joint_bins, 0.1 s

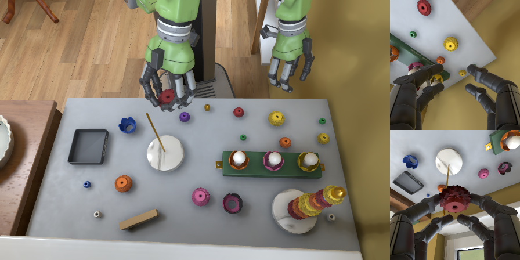R joints -18 -11 74 66 91 153 75, 532 -154 291, 30 -30 -90, 71 70 0, 41, tips 18 -28 147, 18 29 147, -18 11 142, -18 -11 142. L joints -8 -25 63 84 38 -134 -9, 491 188 192, 29 15 -94, -47 88 0, 38, tips 18 27 147, 18 -27 147, -18 -27 147, -18 27 147. Torso joints 737. Base. Camera 836 -132 753, -43 5 -90, 23 97 -5

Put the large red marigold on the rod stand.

136 125 142 118 146 112 127 54 128 128 128 128 128 128 128 128 128 128 128 128 128 132 118 137 130 128 117 76 128 128 128 128 128 128 128 128 128 128 128 128 128 128 128 128
